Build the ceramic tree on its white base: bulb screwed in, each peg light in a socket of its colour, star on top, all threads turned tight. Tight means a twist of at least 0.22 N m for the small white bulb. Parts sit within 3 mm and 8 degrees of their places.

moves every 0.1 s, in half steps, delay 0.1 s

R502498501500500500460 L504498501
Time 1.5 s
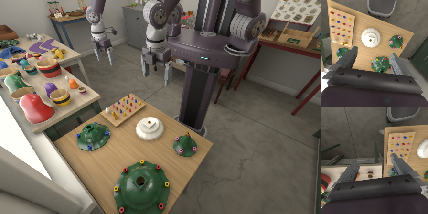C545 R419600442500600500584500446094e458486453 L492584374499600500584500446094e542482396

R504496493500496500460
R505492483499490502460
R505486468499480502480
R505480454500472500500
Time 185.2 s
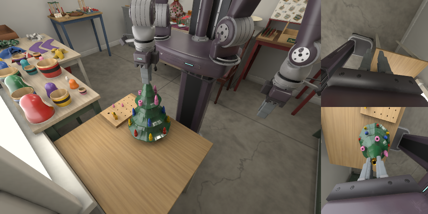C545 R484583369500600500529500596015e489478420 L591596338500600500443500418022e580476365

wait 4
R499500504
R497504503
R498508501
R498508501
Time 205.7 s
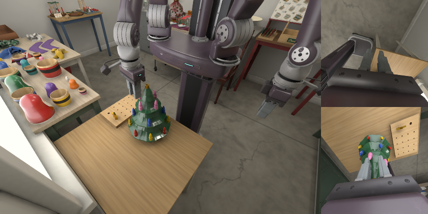C545 R469597363500600500439500580025e481491412 L591596338500600500443500418022e581475364

R467536522500538500500
R465538521500538500500
R465538521500538500500
R465538521499536502500
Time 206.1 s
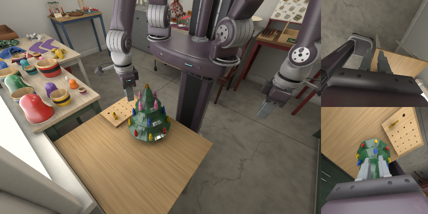C545 R462605367501600500465500594025e476496410 L591596338500600500443500418022e581475364

R465538521499538502500
R467538522500538500500
R467538522500538500500
R465538521499538502500
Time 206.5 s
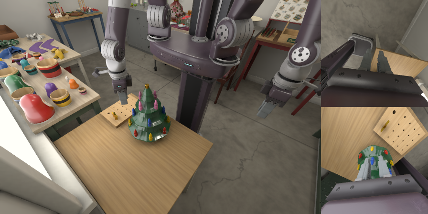C545 R454613371501600500493500600025e471501409 L591596338500600500443500418022e581475364

R465538521499538502500
R467538520500536500500
R467540522500536500500
R465540521499538502500
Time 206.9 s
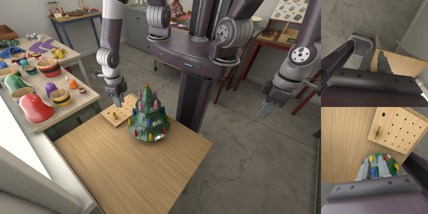C545 R448621375501600500517500598025e466505408 L591596338500600500443500418022e581475364

R467538522499538502500e476534503 Le501500498
R467540520500538500500
R467542520500538500500
R467544520499536502500
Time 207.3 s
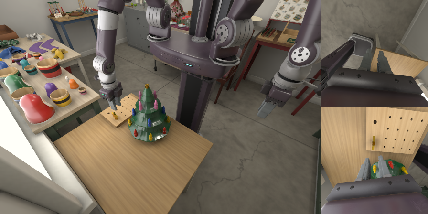C545 R440631379501600500548499588025e459515408 L591596338500600500443500418022e581475364

R472540517499528502500
R482534513500520500500
R491520508500512500500
hold
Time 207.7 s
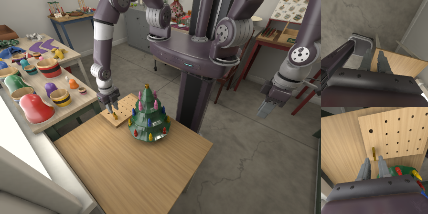C545 R435640382501600501564499577025e455521408 L591596338500600500443500418022e581475364

hold
hold
R499498502
hold
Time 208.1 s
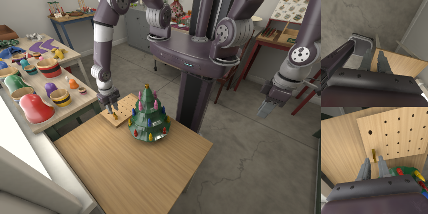C545 R434640382501600501565499576025e455521408 L591596338500600500443500418022e581475364

hold
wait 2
R499512502498500501500
R499526502
R501532504
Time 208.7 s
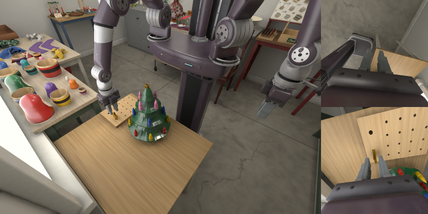C545 R434643382500600500565500576025e454523407 L591596338500600500443500418022e581475364

R501530502
R501518502
R501506502
hold
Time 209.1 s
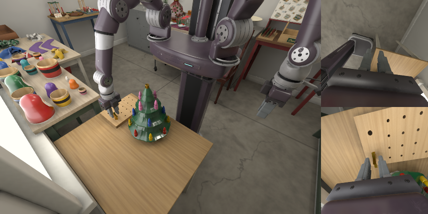C545 R434647382500600500565500576025e454527407 L591596338500600500443500418022e581475364

hold
R499498502500500500482
hold
hold
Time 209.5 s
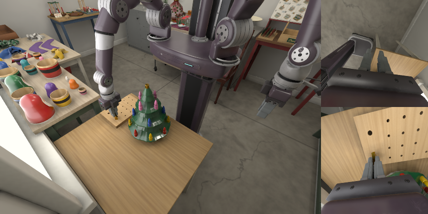C545 R434647382500600500565500576007e454527406 L591596338500600500443500418022e581475364

hold
R499500502500500500497
R499500502500500500505
hold
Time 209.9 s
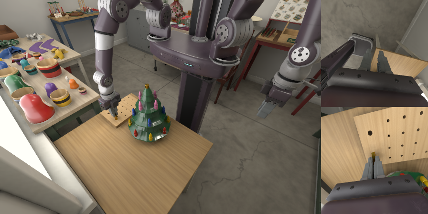C545 R434647382500600500565500576007e453527406 L591596338500600500443500418022e581475364

hold
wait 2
R501480502
R503458503
R512432501
